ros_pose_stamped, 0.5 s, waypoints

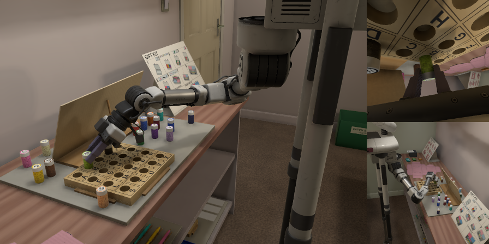R 709 89 74, 52 52 -68, -71 71 -1, 25. Base. Camera 188 767 525, 29 -87 -39, -95 -31 -1
pose: {position: {x: 0.7093, y: 0.0892, z: 0.0736}, orientation: {x: -0.351, y: 0.846, z: 0.151, w: 0.372}}
gripper: {position: 0.0253}
base: {forward: 0.0000, left: 0.0000, turn_left: 0.000}

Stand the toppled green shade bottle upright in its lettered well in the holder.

pose: {position: {x: 0.7094, y: 0.0893, z: 0.0627}, orientation: {x: -0.351, y: 0.846, z: 0.151, w: 0.372}}
gripper: {position: 0.0173}
base: {forward: 0.0000, left: 0.0001, turn_left: 0.000}
